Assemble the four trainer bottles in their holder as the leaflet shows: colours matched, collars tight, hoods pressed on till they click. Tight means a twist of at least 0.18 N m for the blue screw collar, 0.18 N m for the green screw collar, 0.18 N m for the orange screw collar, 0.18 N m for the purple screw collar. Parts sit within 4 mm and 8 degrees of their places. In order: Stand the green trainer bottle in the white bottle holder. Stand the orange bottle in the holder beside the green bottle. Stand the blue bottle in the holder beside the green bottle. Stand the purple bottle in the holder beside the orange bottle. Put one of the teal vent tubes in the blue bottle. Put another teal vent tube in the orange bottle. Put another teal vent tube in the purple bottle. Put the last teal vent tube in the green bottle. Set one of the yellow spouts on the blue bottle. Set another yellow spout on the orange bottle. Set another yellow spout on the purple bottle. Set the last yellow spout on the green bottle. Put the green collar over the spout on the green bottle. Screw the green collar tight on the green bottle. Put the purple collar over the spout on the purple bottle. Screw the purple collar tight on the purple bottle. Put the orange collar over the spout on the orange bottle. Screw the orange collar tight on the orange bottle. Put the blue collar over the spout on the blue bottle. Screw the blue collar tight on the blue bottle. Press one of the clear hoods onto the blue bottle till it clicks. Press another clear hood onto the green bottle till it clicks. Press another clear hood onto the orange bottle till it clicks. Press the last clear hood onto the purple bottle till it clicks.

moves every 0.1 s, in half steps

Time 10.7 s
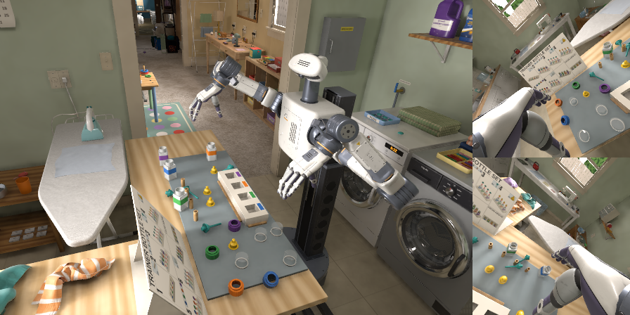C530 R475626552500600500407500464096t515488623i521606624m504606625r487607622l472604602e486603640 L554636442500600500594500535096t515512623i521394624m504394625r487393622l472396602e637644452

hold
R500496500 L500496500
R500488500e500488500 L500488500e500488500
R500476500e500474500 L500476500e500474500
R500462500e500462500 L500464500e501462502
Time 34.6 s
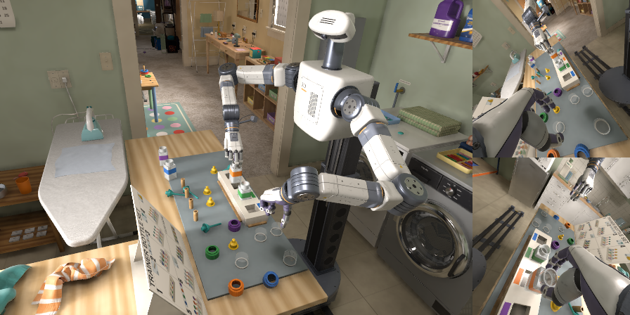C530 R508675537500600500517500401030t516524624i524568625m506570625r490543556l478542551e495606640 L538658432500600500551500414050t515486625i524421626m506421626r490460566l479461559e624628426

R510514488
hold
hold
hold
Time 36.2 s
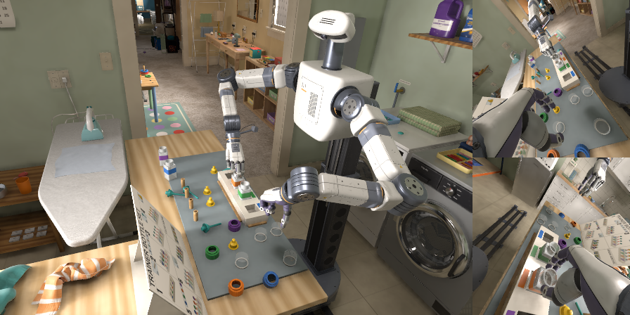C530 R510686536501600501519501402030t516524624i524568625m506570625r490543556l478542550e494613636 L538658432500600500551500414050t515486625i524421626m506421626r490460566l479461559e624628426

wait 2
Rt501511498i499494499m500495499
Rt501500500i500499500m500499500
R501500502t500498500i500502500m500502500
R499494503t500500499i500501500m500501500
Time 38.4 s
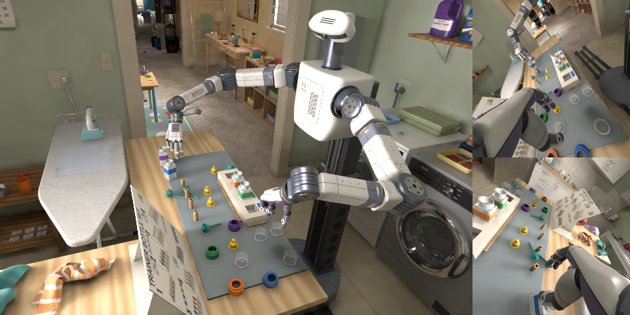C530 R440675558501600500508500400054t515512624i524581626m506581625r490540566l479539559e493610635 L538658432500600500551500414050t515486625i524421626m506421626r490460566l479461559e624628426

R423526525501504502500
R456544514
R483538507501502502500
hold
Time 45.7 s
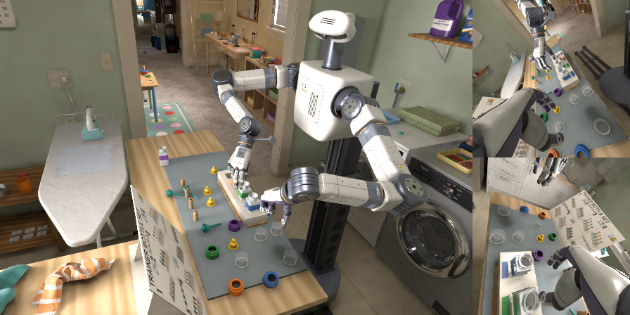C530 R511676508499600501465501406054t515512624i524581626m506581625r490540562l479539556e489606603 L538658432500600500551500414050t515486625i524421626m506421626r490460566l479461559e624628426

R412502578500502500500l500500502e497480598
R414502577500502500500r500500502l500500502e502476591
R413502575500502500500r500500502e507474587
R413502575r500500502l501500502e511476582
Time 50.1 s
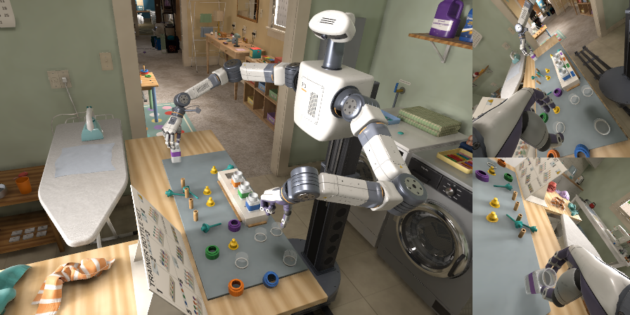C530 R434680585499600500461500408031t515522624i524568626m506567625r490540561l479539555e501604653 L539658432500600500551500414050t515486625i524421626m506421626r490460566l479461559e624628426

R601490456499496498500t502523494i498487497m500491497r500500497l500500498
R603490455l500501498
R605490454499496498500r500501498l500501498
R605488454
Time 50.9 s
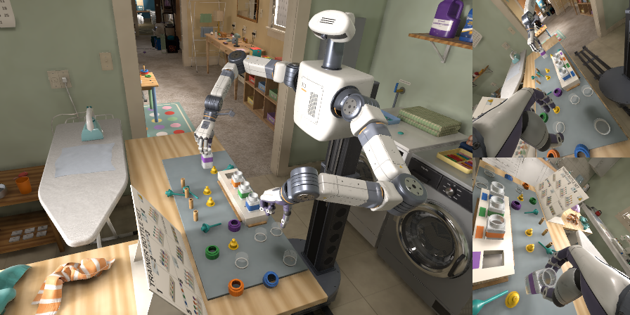C530 R475675567499600501464500407030t514522624i524568626m506567625r490541557l478541551e507595662 L538658432500600500551500414050t515486625i524421626m506421626r490460566l479461559e624628426

R601490456499496498500t503522494r500502499l500501500
R602490458
R599490457
R584498463500498500500
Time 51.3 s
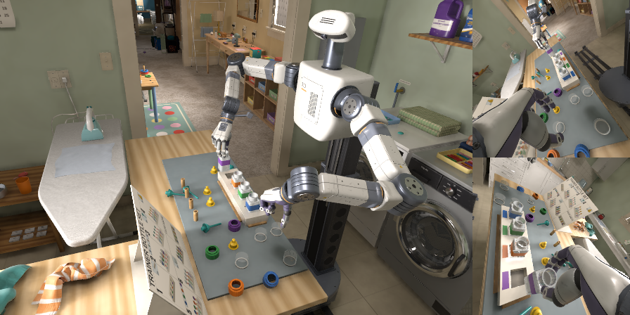C530 R495673559499600500466500406030t514523624i524568626m506567625r490543556l478542551e505597660 L538658432500600500551500414050t515486625i524421626m506421626r490460566l479461559e624628426

R559510474
R534518487501498497500
R519516493e492506489
R509510495e494500492
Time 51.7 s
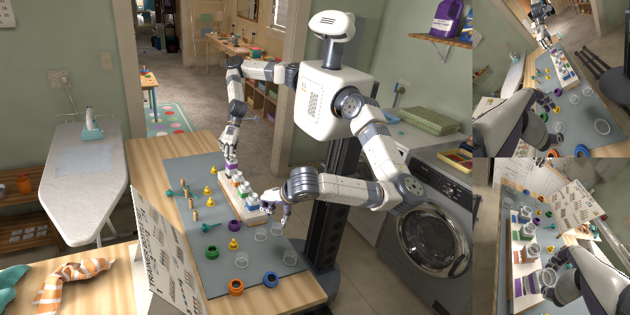C530 R502676556500600501467501406030t514523624i525568626m506567625r490543556l478542551e503601657 L538658432500600500551500414050t515486625i524421626m506421626r490460566l479461559e624628426

R504504498
hold
hold
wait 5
R497502499501506502500
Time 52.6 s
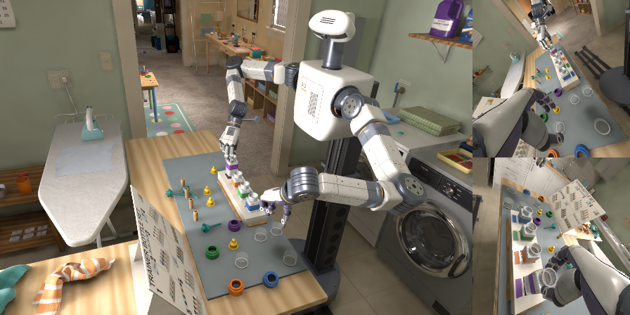C530 R502677556500600501467501406030t514523624i525568626m506567625r490543556l478542551e503601657 L538658432500600500551500414050t515486625i524421626m506421626r490460566l479461559e624628426

R495504498503512501500
R496508497502510499500
R497512499
R500518500
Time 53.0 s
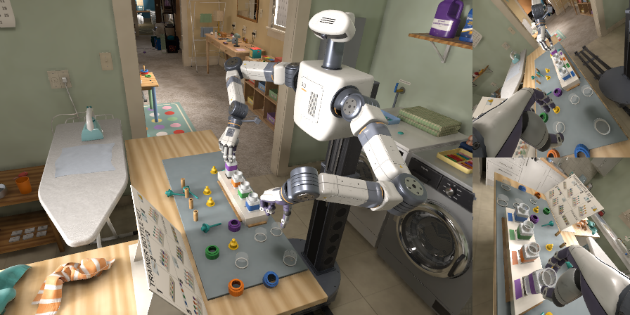C530 R501678555500600502462502408030t514523624i525568626m506567625r490543556l478542551e502602656 L538658432500600500551500414050t515486625i524421626m506421626r490460566l479461559e624628426

R501522502t504522494
R500526500
R500528500
R500530500
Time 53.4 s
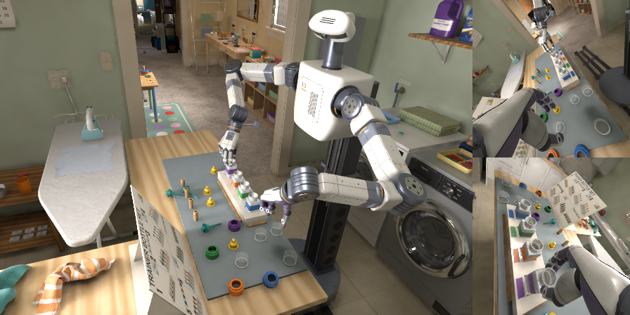C530 R501683555500600502462502408030t516523624i525568626m506567625r490543556l478542551e502605655 L538658432500600500551500414050t515486625i524421626m506421626r490460566l479461559e624628426

R500526500
R500516500
R500506500
hold
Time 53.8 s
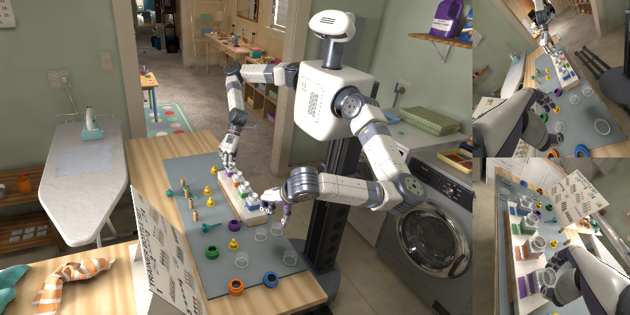C530 R502686555500600501462501408030t516523624i525568626m506567625r490543556l478542551e502607654 L539658432500600500551500414050t515486625i524421626m506421626r490460566l479461559e624628426

hold
R500502500t502516496i498490497m500493498
Rt500506499i499497499m500498499
R500500500t500499500i500501500m500501500
R500496500t500497500i500503500m500503500
R500476500t500496500i500505500m500505500
R500460500t500491500i500512499m500512500r500498503l501498502e498470505
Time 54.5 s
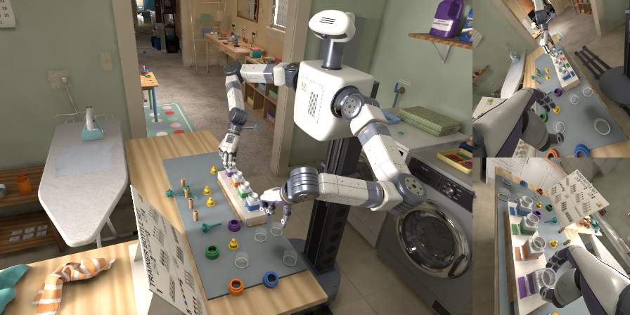C530 R502685555500600502462502408037t515519624i524572626m506570625r490543556l478542551e502607655 L538658432500600500551500414050t515486625i524421626m506421626r490460566l479461559e624628426

R500466500t500494500i500509500m500509500r500497504l500499503e498474505
Rt500497500i499505500r500498506l501498505
R500498500i499500500l500499503
Rt500501500l501498503
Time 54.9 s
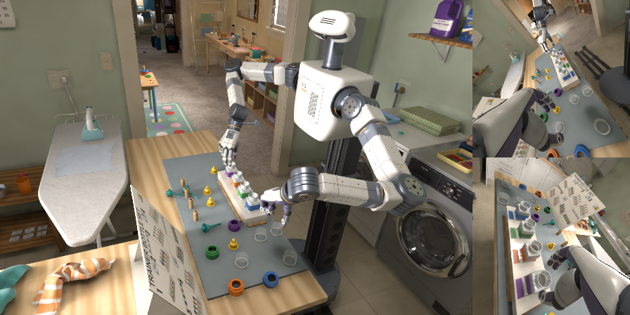C530 R502680555500600502462502408051t515514624i524580626m506579625r490540562l479540556e502603655 L538658432500600500551500414050t515486625i524421626m506421626r490460566l479461559e624628426

Ri500499500r500500502l501499503
Rt500499500i500501500m500499500
Rt499494501i498508501m499490497l500500501
Rt499485501i495517501m499472479r500500501
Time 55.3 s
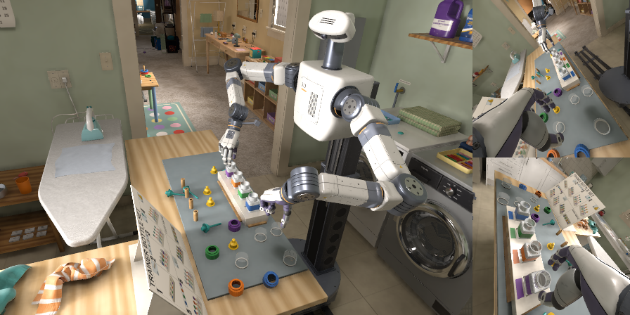C530 R502680555500600502462502408054t515510625i522585626m506572623r490540564l479539558e502603655 L538658432500600500551500414050t515486625i524421626m506421626r490460566l479461559e624628426

Rt500478500i494522499m500467460r500500501l500500501
Rt501481498i494517497m500479461r500500502
Rm500492473
Rm501497491
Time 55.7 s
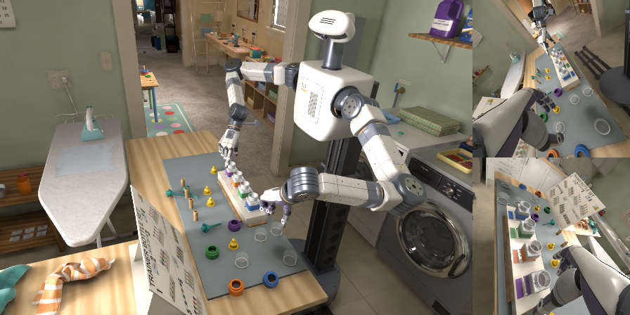C530 R502680555500600502462502408071t515489623i516606624m505544578r490540566l479538559e502603655 L538658432500600500551500414050t515486625i524421626m506421626r490460566l479461559e624628426

Rm501499494
hold
R489490497500502500500t500511501i500489502
R472472490499504498500
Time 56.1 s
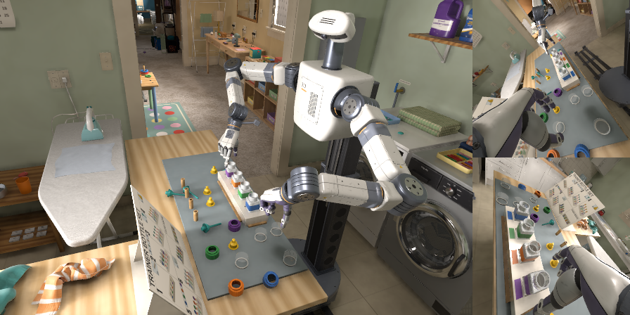C530 R500679555500600502461501408061t515495624i516599625m507543574r490540566l479539559e502603655 L538658432500600500551500414050t515486625i524421626m506421626r490460566l479461559e624628426

R446474479498508496500t500514501i500487501
R420502467497510495500t499511500i499489500
R402532459496512493500t499512500i499490500
R394542456494514492500t500512500i500490500e471512441
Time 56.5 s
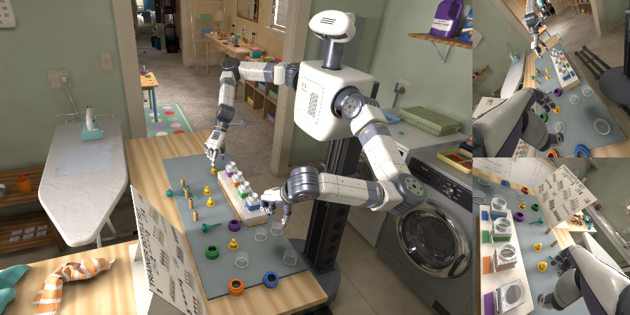C530 R484681548505600499455501411040t515509625i515585626m507543574r490540566l479539559e498602649 L538658432500600500551500414050t515486625i524421626m506421626r490460566l479461559e624628426

R394542456494516492500t500511500i500490500e472510438
R395542458495516494500t500510500i500490500e473514431
R396542457495514494500t500509500i500488500e475520427
R394542456493514495500t500509500i500488500e479524425
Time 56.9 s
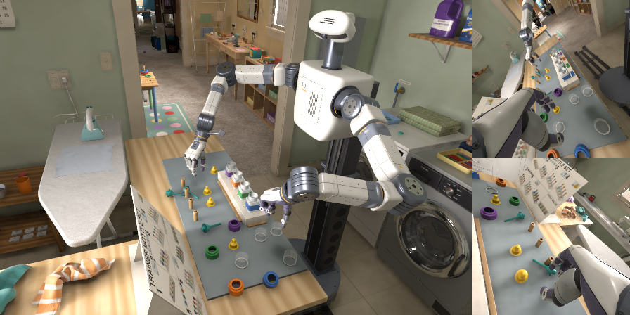C530 R463689539510599495446501416020t515522625i515571626m507543574r490540566l479539559e493604635 L539658432500600499551500414050t515486625i524421626m506421626r490460566l479461559e624628426

R404544462493512495500t500508500i500493500e484532427
R426548471495510496500t500504500i500496500
R455540483t500502499i500496499
R481522494500504500500t500502500i500499500
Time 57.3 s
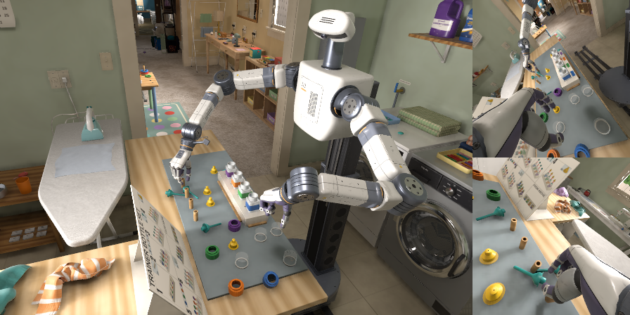C530 R450697534513599491441501419011t515528624i515564625m507543574r490540566l479539559e491611623 L538658432500600500551500414050t515486625i524421626m506421626r490460566l479461559e624628426

hold
R501500502t500501500i500501500
hold
hold
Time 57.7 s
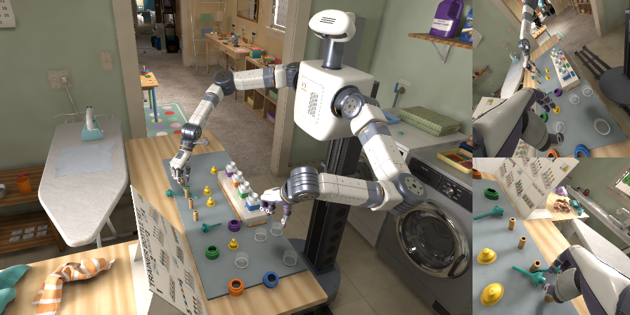C530 R450697534512599491441500420010t515529624i515565625m507543574r490540566l479539559e491611623 L538658432500600500551500414050t515486625i524421626m506421626r490460566l479461559e624628426

hold
hold
R500518500
R498536501498500501500
R498544501
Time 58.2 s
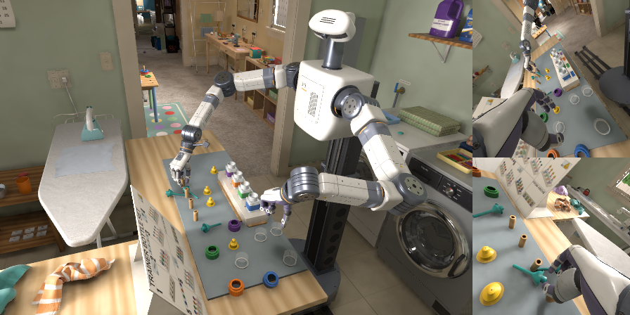C530 R450701534512599491441500420010t515529624i515565625m507543574r490540566l479539559e491614622 L539658432500600500551500414050t515486625i524421626m506421626r490460566l479461559e624628426

R497534499
R504522495
R508510494
R505502497
